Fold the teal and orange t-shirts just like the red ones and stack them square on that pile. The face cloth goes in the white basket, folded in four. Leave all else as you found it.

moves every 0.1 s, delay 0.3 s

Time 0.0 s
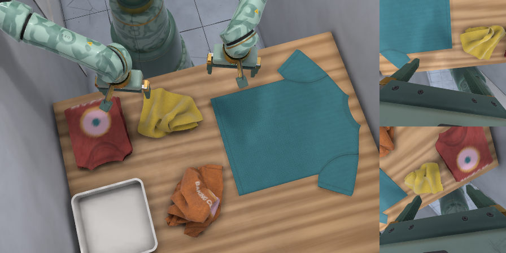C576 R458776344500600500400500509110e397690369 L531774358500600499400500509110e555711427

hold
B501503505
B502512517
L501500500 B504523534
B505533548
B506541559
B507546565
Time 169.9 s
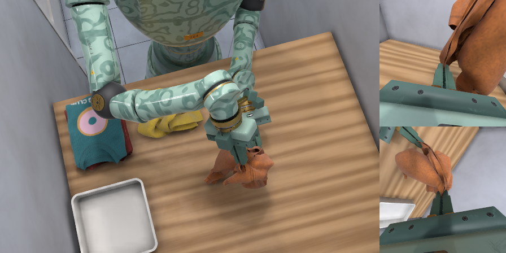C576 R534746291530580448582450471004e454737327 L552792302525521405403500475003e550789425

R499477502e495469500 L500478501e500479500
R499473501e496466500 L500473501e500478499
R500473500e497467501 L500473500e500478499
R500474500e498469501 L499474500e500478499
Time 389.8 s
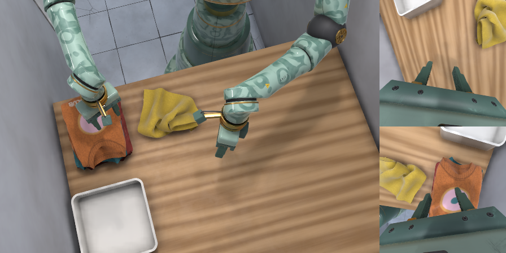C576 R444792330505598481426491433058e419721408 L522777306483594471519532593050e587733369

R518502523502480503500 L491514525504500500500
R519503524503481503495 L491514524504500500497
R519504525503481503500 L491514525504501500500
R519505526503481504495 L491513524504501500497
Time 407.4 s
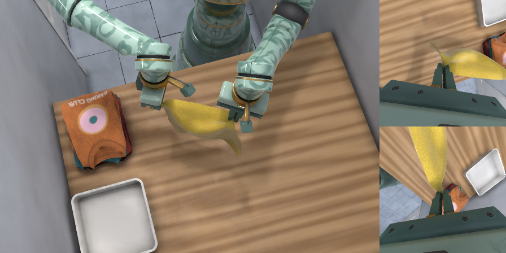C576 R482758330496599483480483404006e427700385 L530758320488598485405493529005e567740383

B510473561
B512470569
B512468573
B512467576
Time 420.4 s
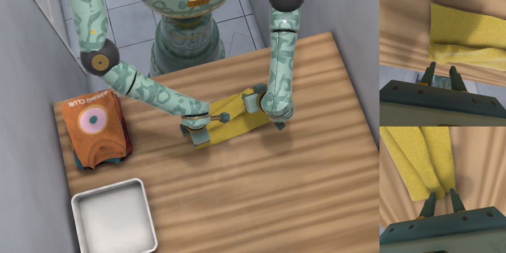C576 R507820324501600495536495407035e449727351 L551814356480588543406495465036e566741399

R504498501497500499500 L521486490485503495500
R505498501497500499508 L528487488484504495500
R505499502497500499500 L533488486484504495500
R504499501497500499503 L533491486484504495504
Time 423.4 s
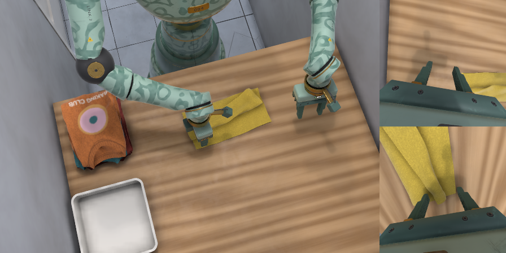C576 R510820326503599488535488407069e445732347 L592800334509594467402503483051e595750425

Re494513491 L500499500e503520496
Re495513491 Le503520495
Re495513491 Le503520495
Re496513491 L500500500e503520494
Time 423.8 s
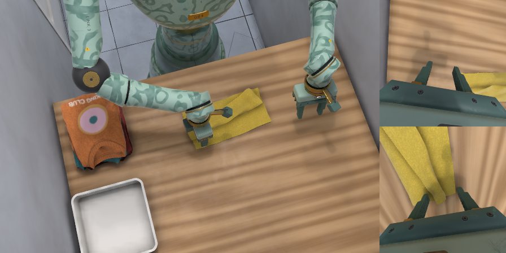C576 R510820326503599488535488407069e441738343 L592800334509594467402503483051e596759424

Re497512490 Le503519493
R500500500e497512491 Le504518493
Re498511492 Le503516494
Re499509494 L500500500e502513494
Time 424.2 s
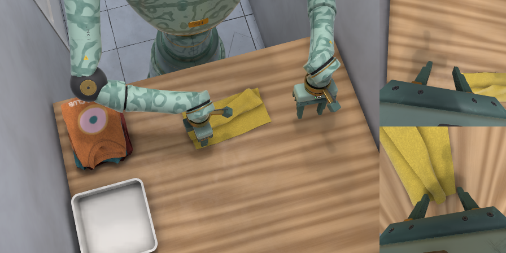C576 R510820326503599488535488407069e439743339 L592800334509594467402503483051e598767422

Re499507495 Le502510495
R500501501 L500501500
Re500503497 Le501505498
hold
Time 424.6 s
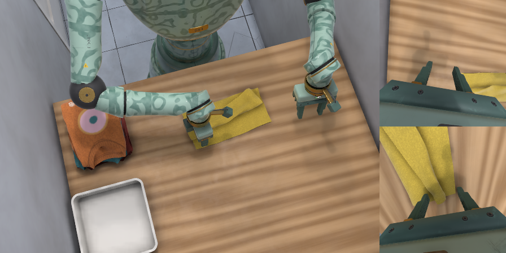C576 R510820326503599488535488407069e437748336 L592800334509594467402503483051e599774420

hold
R500500500
hold
hold
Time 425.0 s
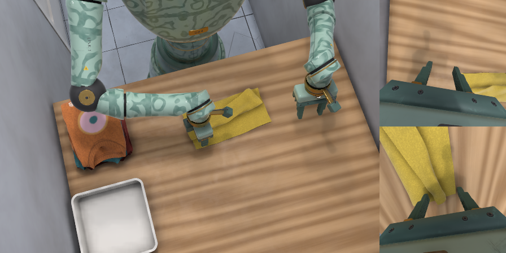C576 R510820326503599488535488407069e437749335 L592801334509594467402503483051e599776419

R500504500
R500508500
R500510500
R500509499
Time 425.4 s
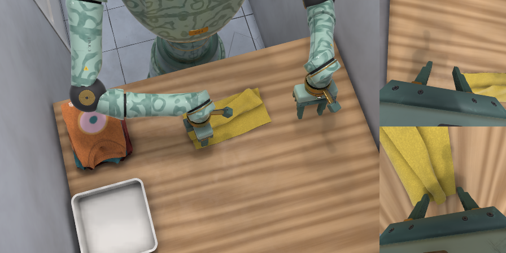C576 R510820326503599488535488407069e437749335 L592800334509594467402503483051e599776419

R502505497
R503502494
R505500490
R506499488
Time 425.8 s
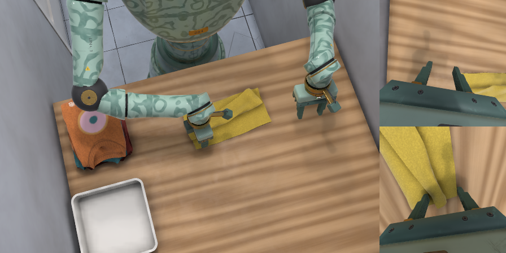C576 R510824325503599488535488407069e438751336 L592800334509594467402503483051e599776419

R507499485
R507500483
R507500484
R506499487
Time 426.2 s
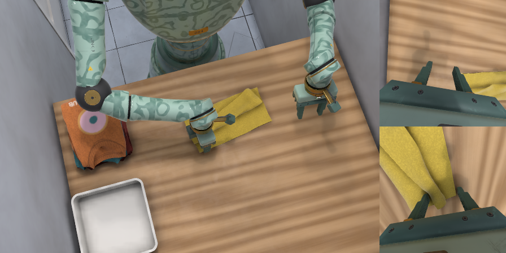C576 R512824322503599488535488407069e440751336 L592800334509594467402503483051e599776419

R503499493
hold
hold
R500494501 L494502498501501500500
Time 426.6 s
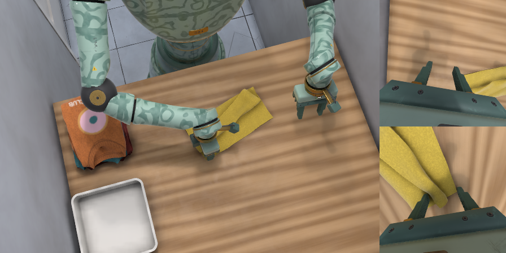C576 R515824315503599488535488407069e444750335 L592800334509594467402503483051e599776419

R499489502 L488505496503503499500
R499484502 L481508493504505499500
R499483502500500500496 L478510493505507499497
R500486501501499500500 L479509495506510500500
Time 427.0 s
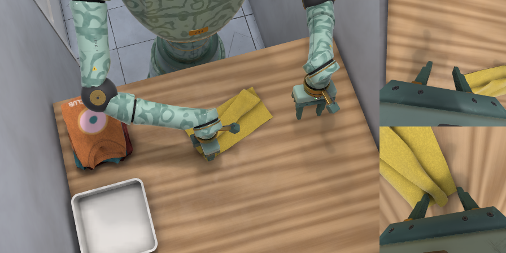C576 R515823315503599488535488407069e444750335 L591801334508594468401503484051e599776418

R502493500502497500493 L482508498506514500497
R503497497503496500500 L484507499505516499500
R505497495503497500494 L485506501504517499497
R505497493503497500500 L486505503505517499500
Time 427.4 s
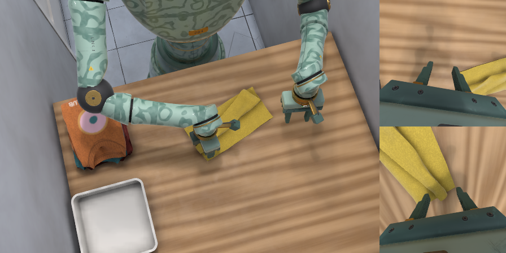C576 R515817316503599489536488407059e443747333 L583805331506596475400505496045e595777412

R506498492503496500493 L487505504505518499497
R506499492504496500500 L488505505505518499500
R506499493504496500494 L489506505505517499496
R504499494503497500500 L489506506505517500500
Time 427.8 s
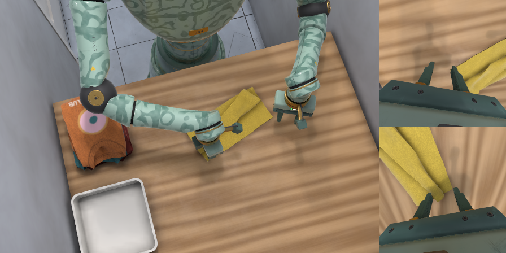C576 R516816313504600493541492409046e445746333 L577808332503598480402507521039e595776409

R503500495502497500497 L489506506505517500500
R501501496502497500500 L490508506504518500500
R501501497502497500496 L490510506504518501496
R501503497502497501500 L491511507504517502500e496502500
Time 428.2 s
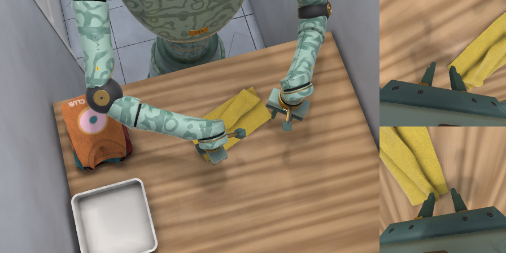C576 R519816310504600499545497411037e449745333 L572810334500599487411506545035e595775408

R501505498502497501496 L491511507503517502500
R500507499502497500500 L491512508503518501500
R500507499502498500500 L492512508503517501500
R500506499502498500500 L494511507503514501500
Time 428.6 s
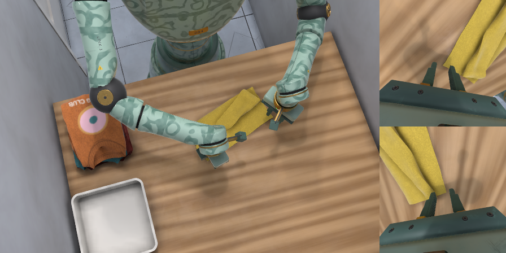C576 R519817308503600502549500413029e451745333 L568815337496600494425501566031e594775407

R500505499 L496508505502510501497
R500503500500499500500 L497504503501506501500
hold
hold
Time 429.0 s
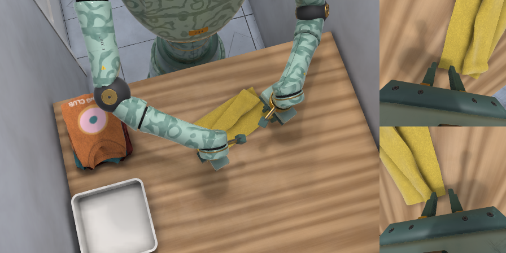C576 R519820308503600505552503415029e453747334 L565820339494600499442498581029e593776407

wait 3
R499503501 L500503500
R499507502 L500507499
R498509503 L500509499
R498509503501500501500 L500508499500500499500
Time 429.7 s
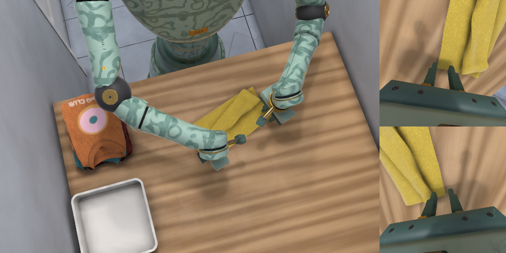C576 R519820308503600505553503415029e454747334 L565820340493600500445497583028e593776408

R498509503 L500509499
R499508502 L500508499
R499505502 L500505500
hold
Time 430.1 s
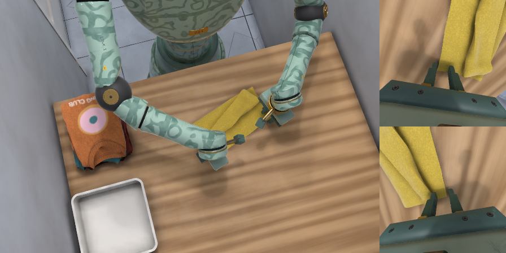C576 R519824309503600506553504415029e454749335 L565824339494600500445497583028e592777408

hold
hold
R500500500 L500500500
R500501500 L500501500
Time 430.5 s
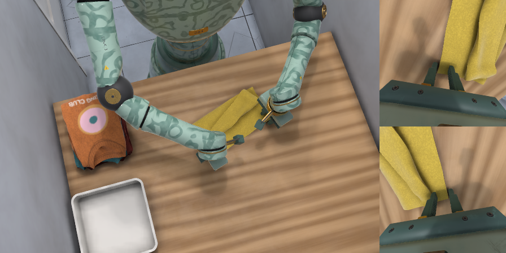C576 R518826309502600506553504415029e454750336 L565826339494600500445497583028e592777408

R500502500 L500502500
R500503500 L499503500
R500503501 L499503500
hold
R500502501 L500502501
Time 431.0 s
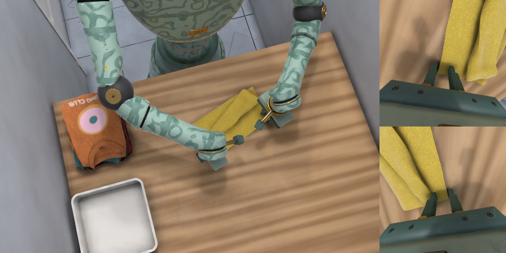C576 R518827309502600506553504415029e455750336 L565826339494600500445497583028e591777408

L500503501
R500502500
L500502500
R499502501500500500493 L499502501500500500495
R499502502 L499502502
R498502503499500499489 L498502503500500500493
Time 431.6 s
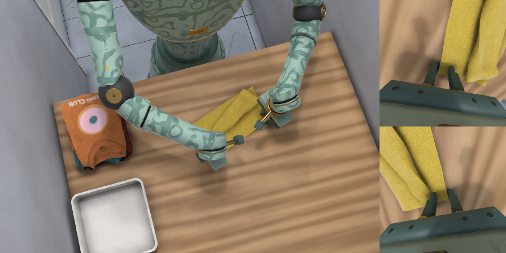C576 R518827309502600506553504415029e455750336 L565827339494600500445497583027e591777408

R498502503 L498502503
R497502504500500500493 L498502504500500500492
R497503504 L498502504
R498501503500500500497 L497503504501500500496
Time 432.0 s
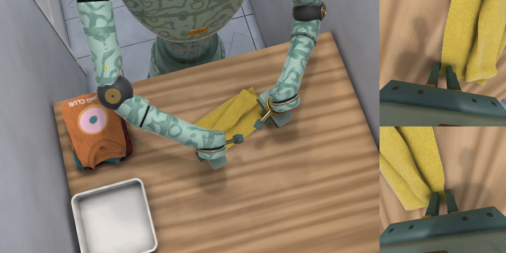C576 R518827310502600506553503415017e454750336 L564827339494600500445497583018e591777408

R498501503 L497502504
R498502502 L498503504
R498502501500500500495
R499502501
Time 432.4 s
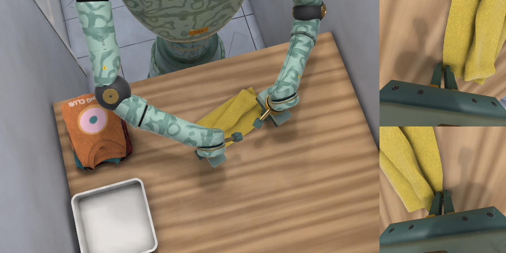C576 R517827311502600506553504415006e453751336 L564827340494600500445497583009e591777409

hold
hold
L500502502
hold
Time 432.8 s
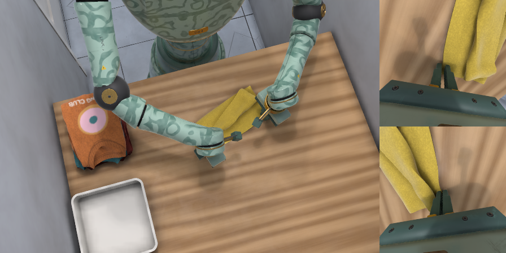C576 R517827312502600505553503415003e452751336 L563827341494600500445497583009e591778409

L500503501
L500503501
hold
hold
hold
hold
L500502501
hold
R499503500
L500503501
R499502500
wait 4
L500502501
hold
hold
L500503501
hold
hold
R499503500
hold
hold
R499502500 L500502501
hold
L500503501
hold
hold
hold
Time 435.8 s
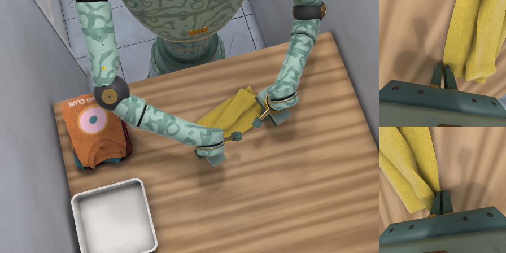C576 R517827312502600505553503415003e452751336 L563827341494600500445497583008e591778409

R499503500 L500502501
hold
R499502500 L500503501
hold
hold
hold
hold
L500502501
R499503500
L500503501
R499502500
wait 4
L500502501
hold
hold
L500499501500500500505
L500495502500500500522
L497496505501499499500
L495497508501498499507
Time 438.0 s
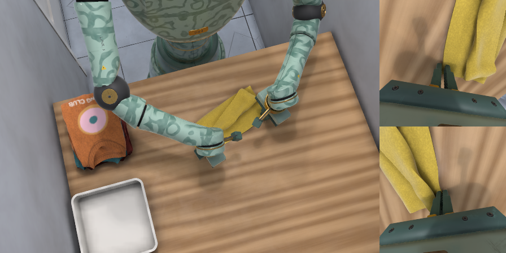C576 R517827312502600505553503415003e452751336 L563827341494600500445497583008e591778409

L495502507
L497504504
L499503502501500500500
hold
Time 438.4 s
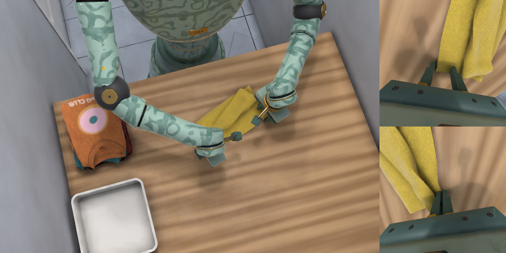C576 R517827312502600506553503415003e452751336 L562825343495600501444496582037e592778410

L500500500
hold
hold
L500501500
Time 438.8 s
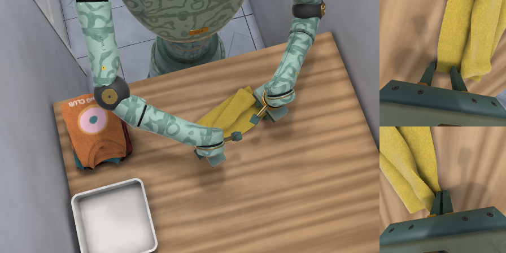C576 R517827312502600506553503415003e452751336 L562826344495600502443496582037e591778410

L499503500
L499504500
L500503500
L500504500
hold
L500503501500500500497
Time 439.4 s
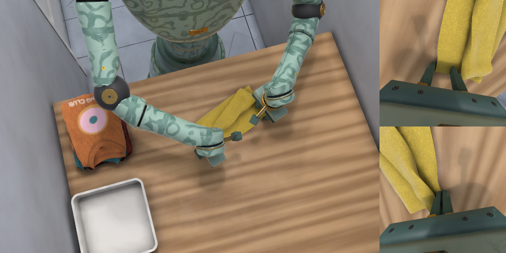C576 R517827312502600506553503415003e452751336 L562827344495600502443496582037e591778410

L500503500500500500490
L500503500500499500504
L501503500499499499504
L500503501
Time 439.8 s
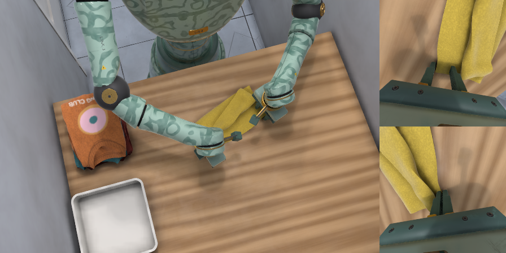C576 R517827312502600505553503415003e452751336 L561827344494600502444495582028e591778410

L499502503500500499493
L499503503
L499503503500500500495
L498503504
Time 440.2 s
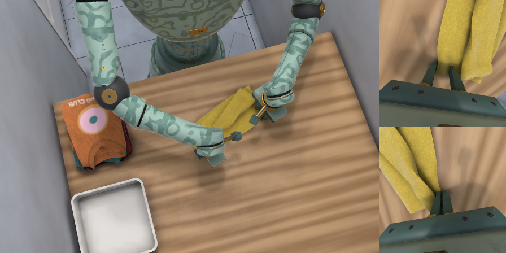C576 R517827312502600505553503415003e452751336 L561827344495600501443496582032e591778410

L498503504500500500495
L498503504
L498503504500500500495
L498503504
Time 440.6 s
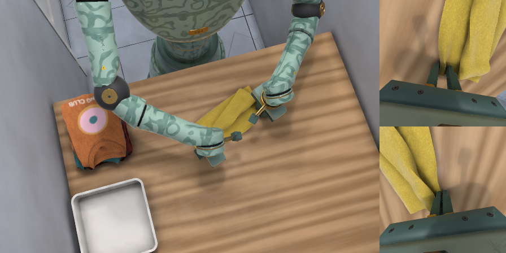C576 R517827312502600505553503415003e452751336 L561827345494600501443496582020e591778411

L498503504500500499497
L498503504
L498503503
L499503503
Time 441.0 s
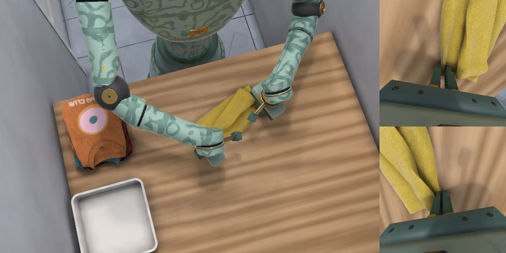C576 R517827312502600505553503415003e452751336 L560827346494600501443496582010e591779412

hold
hold
hold
L499504501
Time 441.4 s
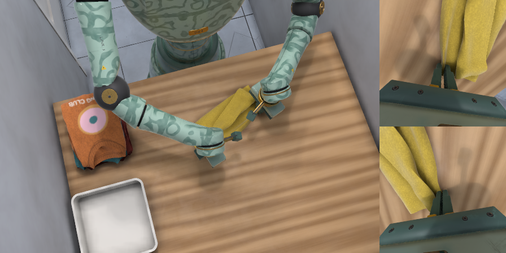C576 R517827312502600505553503415003e452751336 L559827347495600501443496582008e591779412

hold
hold
L500503501
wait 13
L499504501
hold
L499503502
hold
hold
L500503501
hold
hold
hold
L500504501
hold
L500503501
hold
hold
hold
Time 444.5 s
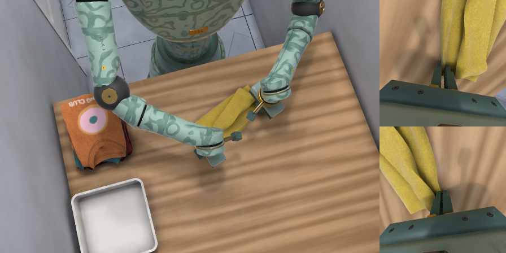C576 R517827312502600505553503415003e452751336 L559827347495600501443496582008e591779413

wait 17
R497496500 L500497498499501499500
R496488499 L501489494497502499500
R494477497 L502479489494503498500
R493470496500501500500 L503471484493503497500
R492469494497503499500 L503468481492504496500
R491470491494505498500 L502469479492505497500
